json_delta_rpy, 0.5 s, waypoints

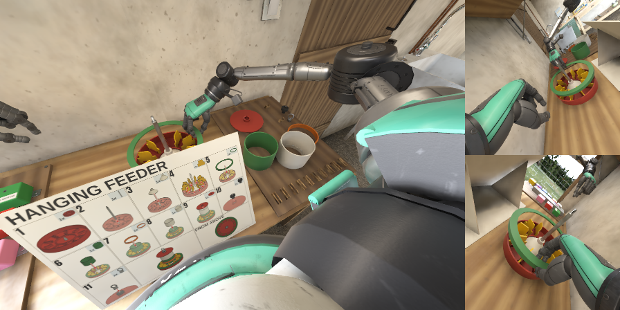R 505 -155 103, 0 17 -99, 4 98 17, 14, tips 14 32 124, 24 60 126, 7 61 125, -11 43 56, -22 42 51. L 558 231 240, 6 -34 -94, -16 93 -34, 5, tips 15 -33 125, 16 -61 126, 6 -44 75, -10 -40 66, -22 -39 60. Base. Head -31 50. Camera 89 -40 517, 50 -33 -80, -52 -85 3

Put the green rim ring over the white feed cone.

{"right": {"position": {"x": 7.0, "y": 3.3, "z": -39.1}, "rotation": {"roll": 0.9, "pitch": -0.5, "yaw": 0.0}, "grip": 0.00, "thumb": {"thumb_x": 5.0, "thumb_y": 20.0, "thumb_z": -7.0}, "index": {"index_x": -2.5, "index_y": -11.8, "index_z": -3.9}, "middle": {"middle_x": -1.1, "middle_y": -10.6, "middle_z": -5.1}, "ring": {"ring_x": 0.2, "ring_y": -0.5, "ring_z": 0.0}, "little": {"little_x": 0.4, "little_y": 0.0, "little_z": 0.0}}, "left": {"rotation": {"roll": 0.1, "pitch": 0.1, "yaw": 0.0}, "thumb": {"thumb_x": 0.1, "thumb_y": -0.1, "thumb_z": -0.1}, "index": {"index_x": -0.1, "index_y": -0.4, "index_z": 0.0}, "middle": {"middle_x": -0.1, "middle_y": 0.1, "middle_z": -0.5}, "ring": {"ring_x": 0.2, "ring_y": -0.2, "ring_z": -0.4}, "little": {"little_x": 0.2, "little_y": 0.0, "little_z": 0.0}}, "base": {"forward": 0.1, "left": 0.1, "turn_left": 0.0}}
